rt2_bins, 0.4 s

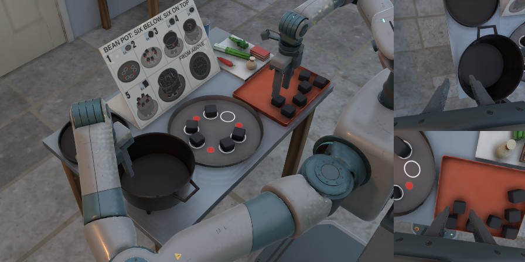R 432 -197 71, 0 0 -100, 3 -100 0, 54. L 493 461 165, 0 -13 -99, 0 -99 13, 54. Base. Camera -74 797 1040, 45 -50 -74, -74 -67 0

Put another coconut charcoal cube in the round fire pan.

0 128 127 101 128 128 127 148 128 128 128 128 128 128 148 128 128 128
